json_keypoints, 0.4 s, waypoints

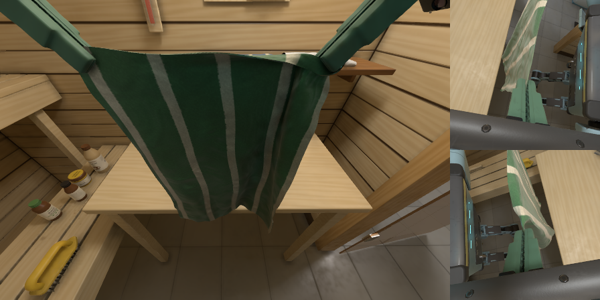R 395 -112 1233, -11 62 -78, 99 0 -13, 2. L 396 148 1231, -11 -62 -77, -99 0 13, 2. Base. Head 0 42. Camera 216 0 1262, 74 0 -67, 0 -100 0
{"right": {"points": [407.3, -186.5, 1325.8, 383.7, -112.0, 1234.0, 405.6, -112.0, 1231.1]}, "left": {"points": [408.9, 222.5, 1323.7, 385.2, 147.7, 1232.2, 406.9, 147.6, 1229.3]}, "base": [0.0, 0.0, 0.000], "head": [-0.002, 0.732]}

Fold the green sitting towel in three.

{"right": {"points": [407.9, -185.5, 1285.0, 385.0, -111.1, 1193.1, 405.6, -111.1, 1190.4]}, "left": {"points": [407.8, 223.8, 1281.8, 385.9, 147.9, 1191.0, 405.7, 147.8, 1188.4]}, "base": [0.4, 0.0, 0.000], "head": [-0.004, 0.732]}
